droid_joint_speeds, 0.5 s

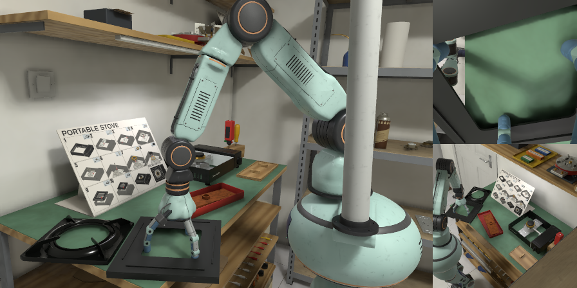R joints -39 38 117 -9 21 67, 329 276 15, 0 0 -100, 94 -33 1, 133, tips 0 -74 147, 65 37 147, -65 36 146. Torso joints 314. Base. Camera -70 847 443, 45 -87 -22, -88 -47 4

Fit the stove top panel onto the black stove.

[-0.01, -0.23, 0.02, 0.07, 0.21, -0.06, 0.00, 0.000, 0.005, 0.002, 0.012, 0.006, -0.005, 0.001, -0.003, 0.002, 0.000, 0.000, 0.000, 0.000]
